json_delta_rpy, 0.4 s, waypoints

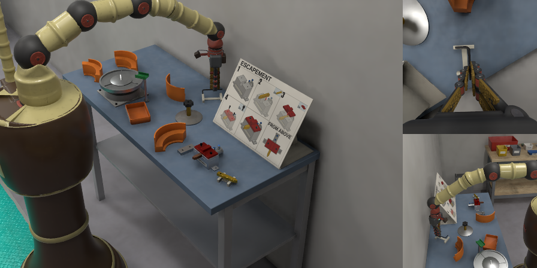R 828 28 58, -1 1 -100, 47 88 0, 5. Base. Camera -356 -1879 1380, 41 71 -58, 86 -51 -1

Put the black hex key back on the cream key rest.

{"arm": {"position": {"x": 0.6, "y": -0.5, "z": -19.7}, "rotation": {"roll": -0.6, "pitch": 0.0, "yaw": 0.0}, "grip": 0.00}}
